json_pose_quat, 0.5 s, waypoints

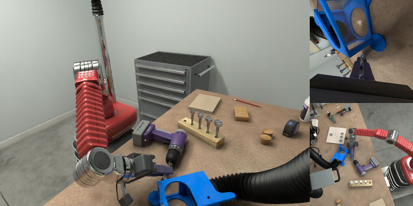R 680 -235 30, 27 77 -58, -72 -23 -65, 11. Camera 935 -610 524, -55 70 -45, 80 60 -5
{"arm": {"position": [0.680, -0.235, 0.030], "rotation": [0.455, -0.781, 0.422, 0.071], "gripper": 0.011}}

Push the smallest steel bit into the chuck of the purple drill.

{"arm": {"position": [0.679, -0.233, 0.030], "rotation": [0.454, -0.783, 0.420, 0.072], "gripper": 0.000}}
